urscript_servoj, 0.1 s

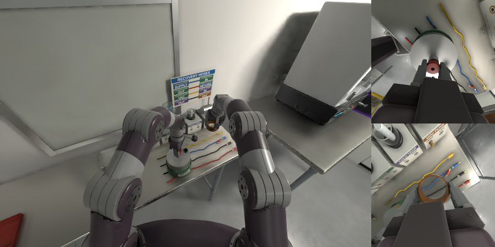R joints -4 46 11 57 0 46 0, 661 -146 226, 32 2 -95, 7 -100 0, 76. L joints -17 34 21 82 0 44 88, 491 59 158, -1 0 -100, 95 -32 -1, 32. Torso joints 826. Base. Camera 26 2 817, 73 2 -69, 3 -100 0
servoj([-0.0728, 0.8115, 0.1997, 1.0016, -0.0012, 0.7973, 0.0047]) # right
rq_move(47) # right
servoj([-0.2932, 0.5868, 0.3708, 1.4229, 0.0027, 0.7682, 1.5364]) # left
rq_move(169) # left
set_torso([0.826])
set_base([0.000, 0.000, 0.0000])

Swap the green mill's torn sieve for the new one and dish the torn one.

servoj([-0.0728, 0.7906, 0.2560, 0.9609, -0.0011, 0.8024, 0.0046]) # right
rq_move(74) # right
servoj([-0.2921, 0.6137, 0.3167, 1.4709, 0.0073, 0.7392, 1.0521]) # left
rq_move(255) # left
set_torso([0.828])
set_base([0.000, 0.000, 0.0001])
